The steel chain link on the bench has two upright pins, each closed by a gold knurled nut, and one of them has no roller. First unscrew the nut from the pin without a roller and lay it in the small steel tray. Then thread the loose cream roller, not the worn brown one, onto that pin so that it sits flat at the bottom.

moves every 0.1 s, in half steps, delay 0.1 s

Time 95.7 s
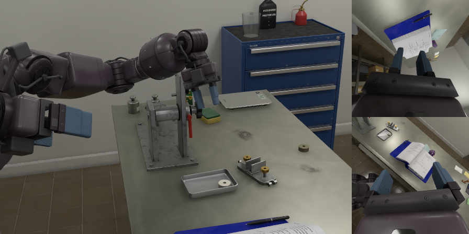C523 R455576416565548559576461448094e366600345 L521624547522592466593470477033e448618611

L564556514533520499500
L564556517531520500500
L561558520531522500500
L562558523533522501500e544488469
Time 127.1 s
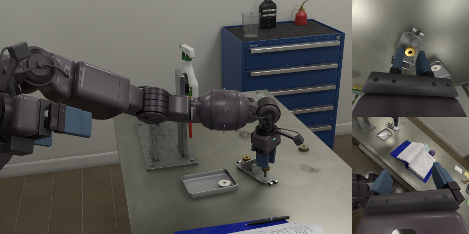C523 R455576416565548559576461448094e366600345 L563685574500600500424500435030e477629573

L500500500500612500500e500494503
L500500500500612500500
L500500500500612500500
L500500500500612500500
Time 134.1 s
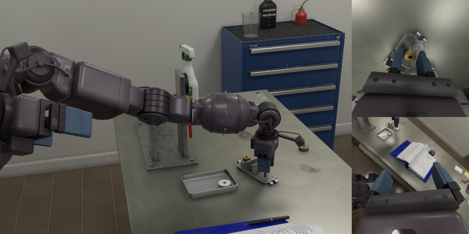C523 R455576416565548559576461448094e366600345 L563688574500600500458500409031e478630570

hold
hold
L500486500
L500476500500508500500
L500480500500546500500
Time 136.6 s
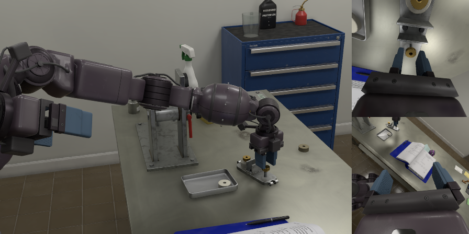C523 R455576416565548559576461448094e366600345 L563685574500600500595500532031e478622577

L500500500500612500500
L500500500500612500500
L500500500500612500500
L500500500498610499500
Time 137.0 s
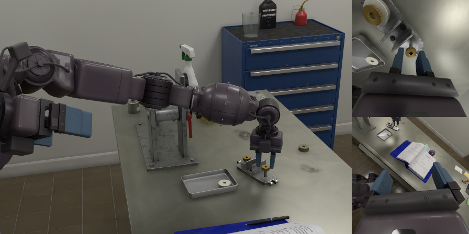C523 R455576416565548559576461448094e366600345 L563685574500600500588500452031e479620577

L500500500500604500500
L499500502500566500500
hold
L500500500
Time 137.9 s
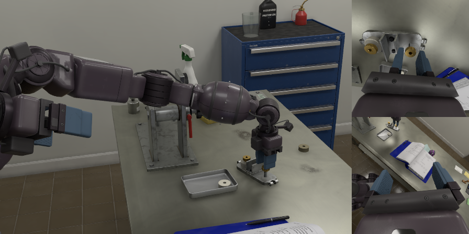C523 R455576416565548559576461448094e366600345 L563687574500600500545500411031e479620577

L501518498
hold
L500500500
L500500500500500500486
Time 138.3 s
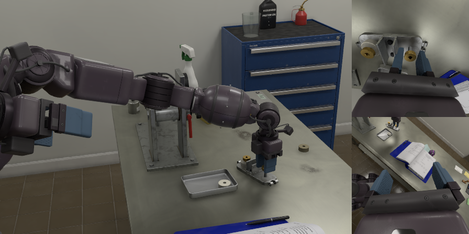C523 R455576416565548559576461448094e366600345 L563688574500600500545500411031e479621576

L500500500
hold
hold
hold
hold
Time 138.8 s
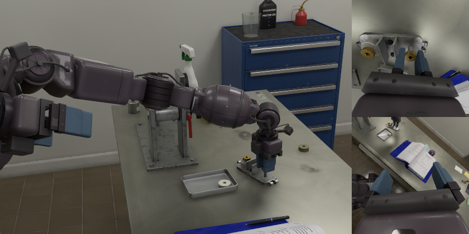C523 R455576416565548559576461448094e366600345 L563689574500600500545500411025e479621576

L500500500500492500500e498508496
L500500500500454500490
L500500500500412500500
L500500500502392501500
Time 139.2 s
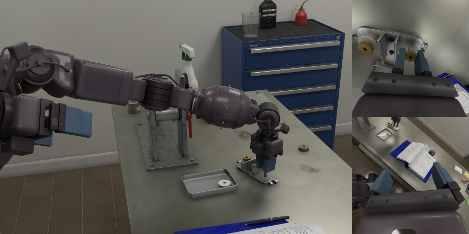C523 R455576416565548559576461448094e366600345 L563689574500600500572500430025e479622575

L500500500502390501500
L500500500500390500500
L499500502500388500500
L499498502500388500500e497510500
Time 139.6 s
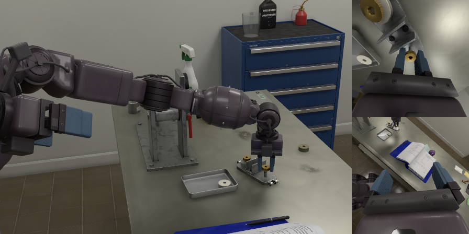C523 R455576416565548559576461448094e366600345 L564689574500600500599500515025e479622575

L499498502502388501500
L499498502502388501500
L499498502500388500500
L499498502500388500500
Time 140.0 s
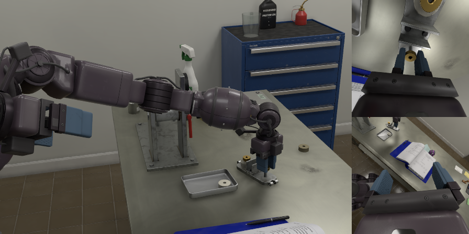C523 R455576416565548559576461448094e366600345 L564689574500600500555500583025e479624575

L499498502500388500500
L500498500500388500500e497510495
L497498500500388500500
L498498499500388500500
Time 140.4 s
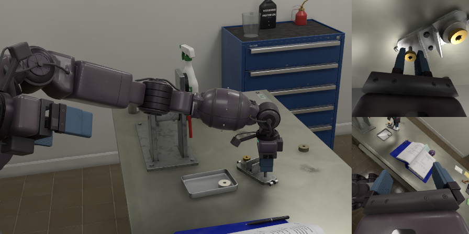C523 R455576416565548559576461448094e366600345 L564689574500600500486500599025e478625574

L500498500499390502500
L500498500499390502500
L500498500500388500500
L500498500500388500500e498512493
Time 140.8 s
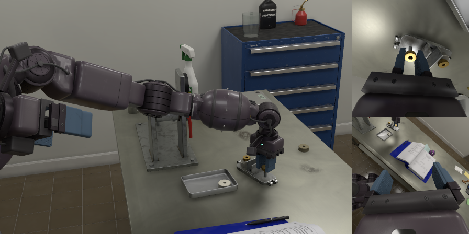C523 R455576416565548559576461448094e366600345 L563689574500600500418500557025e478626573

L501498498500388500500
L501498498500388500500
L501498498500388500500
L501498498500388500500
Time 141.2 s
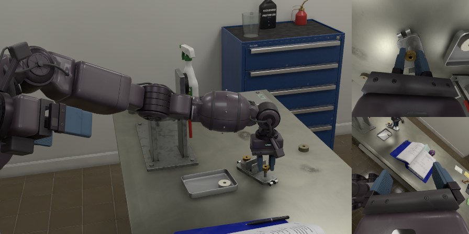C523 R455576416565548559576461448094e366600345 L563689574500600500403500478025e478628572

L501496498500388500510
L501496498500390500506
L501496498500396500500e501510490
L501496498500434500500
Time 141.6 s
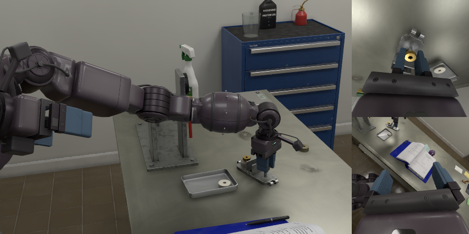C523 R455576416565548559576461448094e366600345 L563688574500600500449500414026e477630571

L501498498500476500500
hold
hold
hold
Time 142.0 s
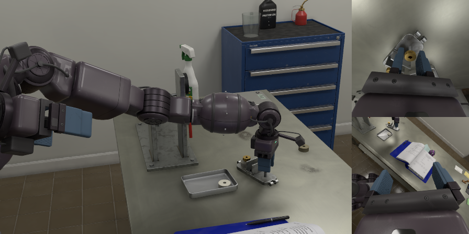C523 R455576416565548559576461448094e366600345 L563688574500600500458500409031e478630570

hold
L499486502
L499476502500508500500
L500482500500546500500
L500496500500586500500
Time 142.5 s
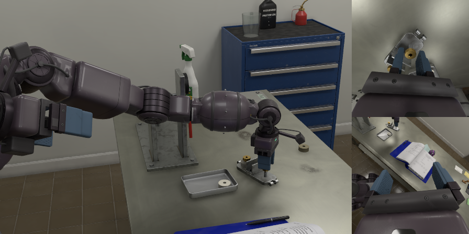C523 R455576416565548559576461448094e366600345 L563685574500600500453500412031e477629572

L503500500500608500500
L500500500499612502500
L498500499499612502500
L500500500498610499500e499498504
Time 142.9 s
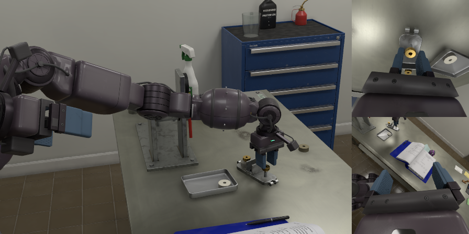C523 R455576416565548559576461448094e366600345 L563685574499600500404499471031e478627574

L500500500498612499500
L498502499500612500500
L500500500500612500500
L500500500500612500500
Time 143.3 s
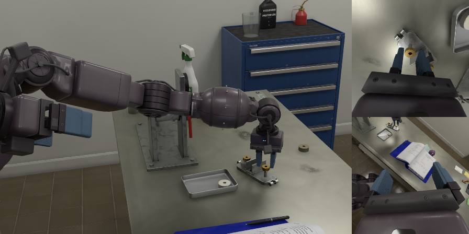C523 R455576416565548559576461448094e366600345 L563685574500600500414500551031e478625575

L502498501500610500500
L500500500500610500500e500498503
L500500500498612499500
L498500499498612499500
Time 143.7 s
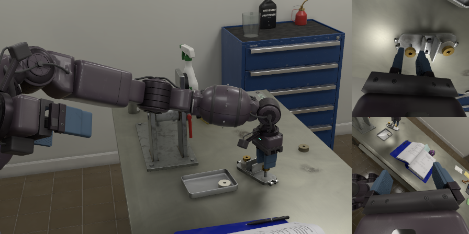C523 R455576416565548559576461448094e366600345 L563685574500600500479500598031e478624576

L500498500500612500500
L500500500500612500500
L500500500500612500500
L500500500500612500500e500498500
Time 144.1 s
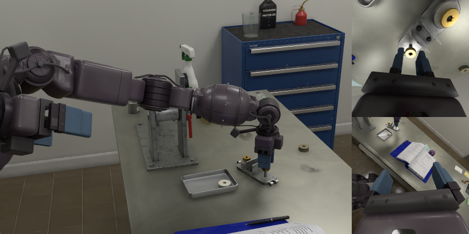C523 R455576416565548559576461448094e366600345 L563685574500600500558500581031e478622577

L500500500500610500500
L500502500499610502500
L500500500500612500500
L500500500498612499500
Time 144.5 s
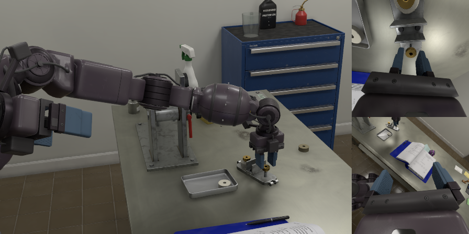C523 R455576416565548559576461448094e366600345 L563685574500600500599500512031e479621577

L499500502498612499500
L500500500500612500500
L501500498500612500500e503500497
L500500500500604500500
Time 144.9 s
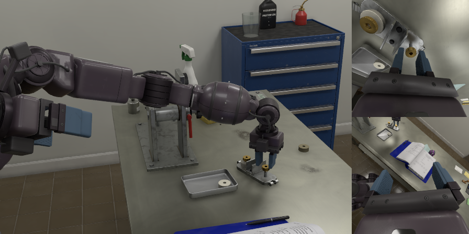C523 R455576416565548559576461448094e366600345 L563685574500600500576500435031e479620577

L499500502500566500500
hold
hold
hold
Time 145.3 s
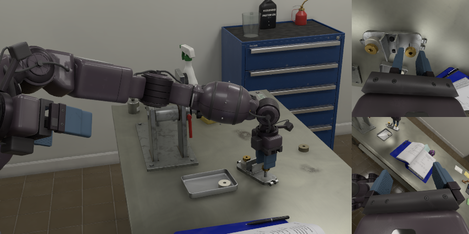C523 R455576416565548559576461448094e366600345 L563685574500600500545500410031e479620578

L500514500
L500524500500500500486
L501520498
hold
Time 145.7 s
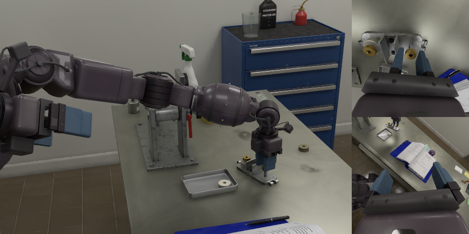C523 R455576416565548559576461448094e366600345 L563688574500600500545500411031e479621576

hold
hold
hold
L500498500500492500491
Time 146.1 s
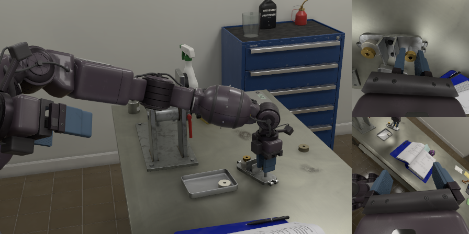C523 R455576416565548559576461448094e366600345 L564688574500600500545500411025e479621576

L500498500500454500500
L500498500500412500500
L500498500500392500500
L500498500500390500500
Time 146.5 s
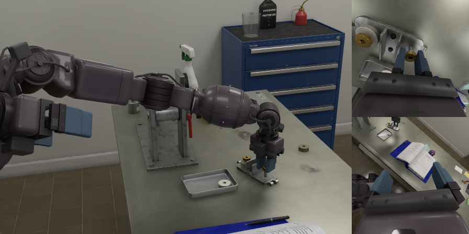C523 R455576416565548559576461448094e366600345 L564688574500600500584500446024e479621575

L500498500500388500500e500508497
L500498500502388501500
L500498500500388500500
L500498500500388500500
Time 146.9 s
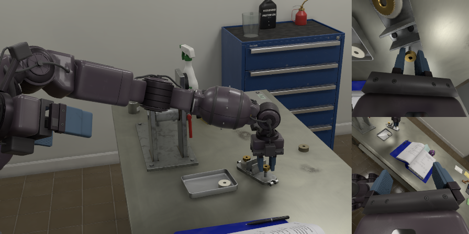C523 R455576416565548559576461448094e366600345 L564688574500600500593500536024e479622575

L499498502500388500500
L499498502500388500500e497510497
L499498502500388500500
L498496499500388500500
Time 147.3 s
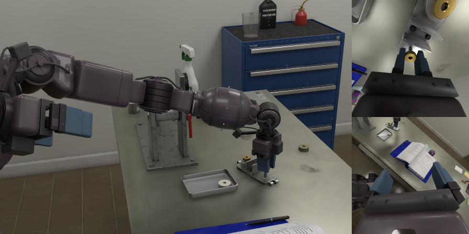C523 R455576416565548559576461448094e366600345 L564688574500600500546500589024e479624574

L498496499500388500500
L500496500500388500500
L500496500500390500500
L500496500500388500500e502510494
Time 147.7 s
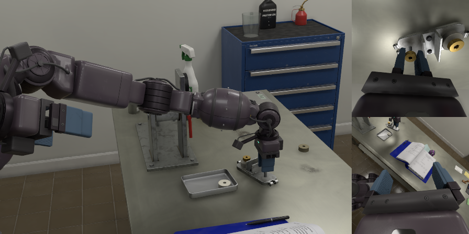C523 R455576416565548559576461448094e366600345 L564688574500600500457500590024e478625574

L500496500499388502500
L500496500500388500500
L500496500500388500500
L500496500500388500500
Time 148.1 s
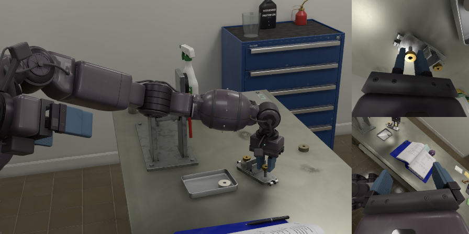C523 R455576416565548559576461448094e366600345 L563688574500600500404500528024e478626573

L500496500502388501500
L501496498500388500500e499510492
L501496498500388500500
L500496500500388500510
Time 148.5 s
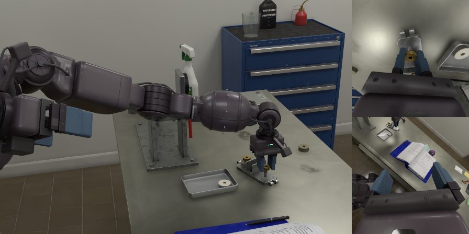C523 R455576416565548559576461448094e366600345 L564688574500600500410500457024e478628572

L500496500500388500506
L500496500500396500500
L500496500500434500500
hold
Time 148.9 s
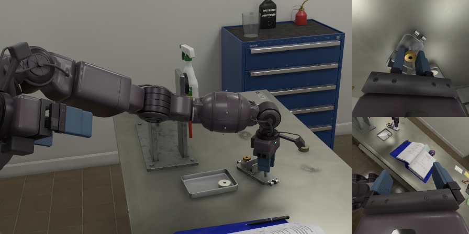C523 R455576416565548559576461448094e366600345 L564688574500600500458500409031e478629571

hold
hold
hold
hold
L500488500
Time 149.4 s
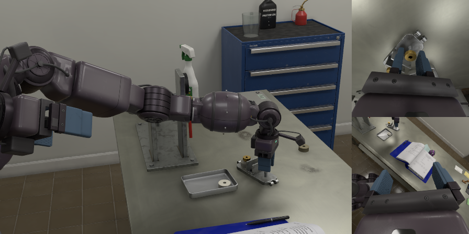C523 R455576416565548559576461448094e366600345 L564688574500600500459500409030e478629571

L500476500500508500500
L500480500500546500500
L498494499500586500500e499498504
L500502500500606500500
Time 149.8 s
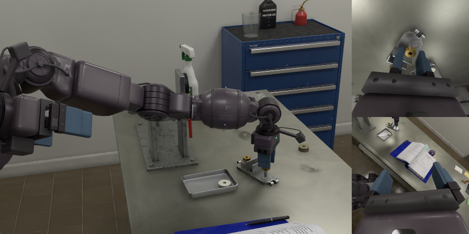C523 R455576416565548559576461448094e366600345 L563684574500600500432500427030e477628573

L500502500500612500500
L500500500500612500500
L500498500500612500500
L500500500500612500500
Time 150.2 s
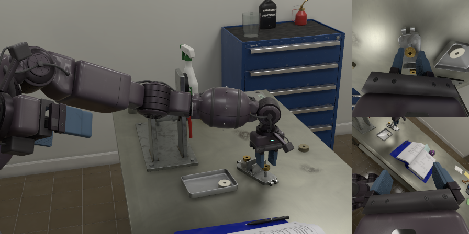C523 R455576416565548559576461448094e366600345 L563685574500600500400500501030e478626574

L500500500499612502500e502494501
L500500500499612502500
L500500497498610499500
L500500500498610499500
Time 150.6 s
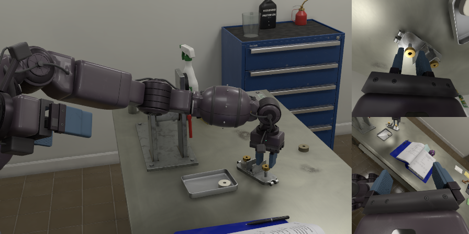C523 R455576416565548559576461448094e366600345 L563685574499600500426499567030e478624575

L500500500500612500500
L500500500500612500500e502498501
L500500500500612500500
L500502500500612500500
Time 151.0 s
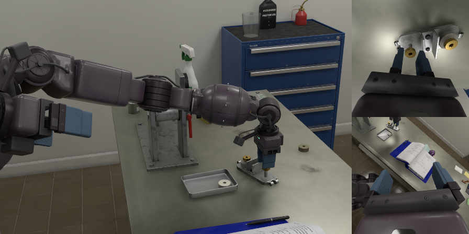C523 R455576416565548559576461448094e366600345 L563685574500600500499500600030e478623576

L502498501498612499500
L500500500497610500500
L498500499500610500500
L500500500500612500500
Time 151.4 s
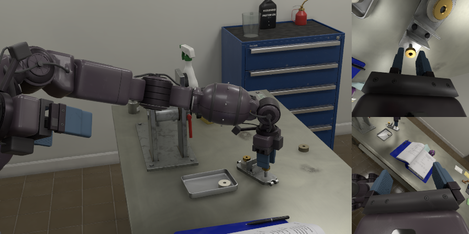C523 R455576416565548559576461448094e366600345 L564685574500600500573500568030e479621577

L500500500500612500500e501500498
L500500500498612499500
L498502499500612500500
L502500501500612500500
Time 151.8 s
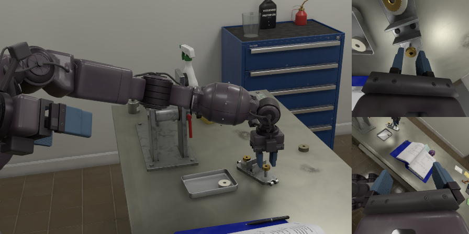C523 R455576416565548559576461448094e366600345 L563685574500600500600500492030e479620577

L500500500499610502500
L500500500499610502500
L500500500500604500500
L500498500500566500500
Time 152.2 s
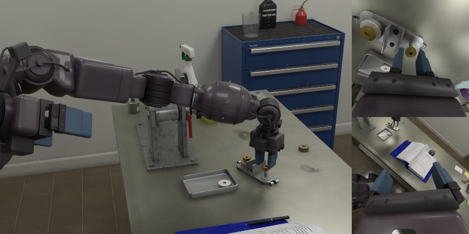C523 R455576416565548559576461448094e366600345 L564685574500600500555500417030e479619577

L500500500500524500500
L500500500
hold
L500502500
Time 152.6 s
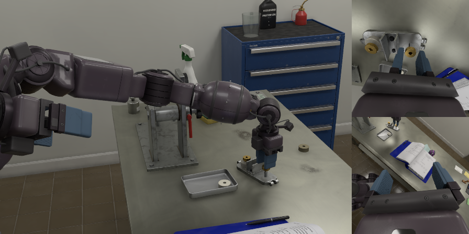C523 R455576416565548559576461448094e366600345 L563685574500600500546500411030e479619578

L500512500
L500522500
L500518500
hold
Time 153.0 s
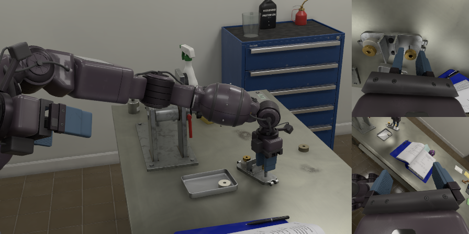C523 R455576416565548559576461448094e366600345 L564688574500600500546500411030e480620576

L500500500
L500500500500500500486
hold
hold
hold
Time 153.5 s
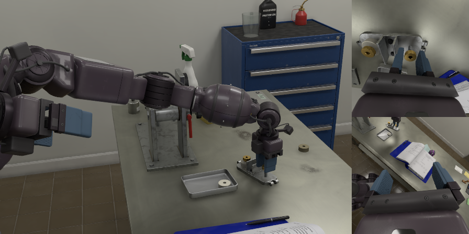C523 R455576416565548559576461448094e366600345 L564688574500600500546500411025e480620576

hold
hold
L500500500500494500500
L500500500500458500500e496508499
L500498500500420500500
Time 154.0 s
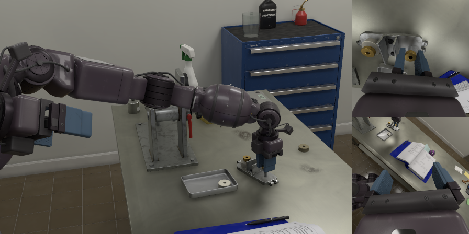C523 R455576416565548559576461448094e366600345 L564688574500600500551500414025e480621575

L500498500500402500500
L500498500500398500500
L500498500500396500500
L499498502500396500500
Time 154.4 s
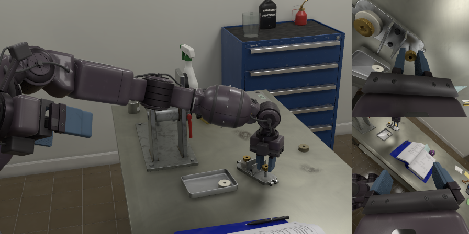C523 R455576416565548559576461448094e366600345 L564688574500600500595500469025e479621575

L499498502502398501500
L499498502502398501500e498510496
L499498502500396500500
L499498502500396500500
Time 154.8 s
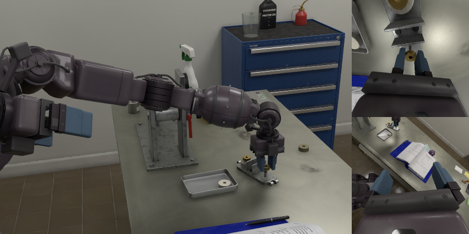C523 R455576416565548559576461448094e366600345 L564688574500600500590500543025e479623575

L499498502502398501500
L499498502502398501500
L497498500500398500500
L497498500500398500500
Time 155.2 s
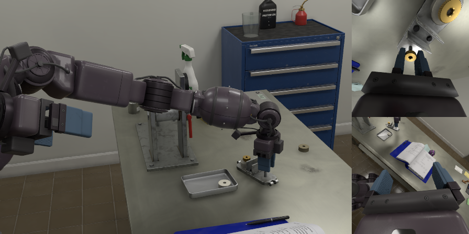C523 R455576416565548559576461448094e366600345 L564688574500600500535500594025e479623575

L500498500500396500500e498508493
L500498500502396501500
L500498500500398500500
L500498500500398500500
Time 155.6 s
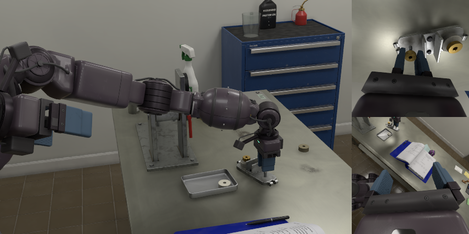C523 R455576416565548559576461448094e366600345 L564688574500600500461500592025e478625574

L501496498500398500500
L501496498500396500500
L501494498500396500500e500510494
L501494498500398500500
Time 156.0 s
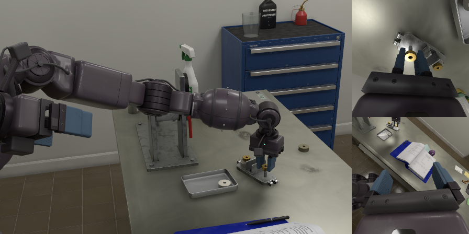C523 R455576416565548559576461448094e366600345 L563688575500600500408500539025e478626573

L501492498500398500500
L500492497500404500500
L501500498500440500500
L500502500500478500500
